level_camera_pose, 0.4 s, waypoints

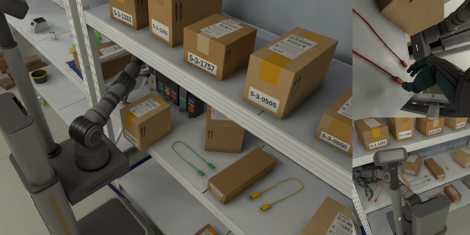R -270 986 1284, -33 94 1, -22 -7 -97, 25, tips 13 22 104, 20 60 105, 5 59 105. Base. Camera 1029, 0 66 75, 100 0 0
R432747571467594501478493403025t500500500i500500500m500500500 B500500500

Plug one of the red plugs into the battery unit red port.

R432754571467594500478493403029t500497500m500501500
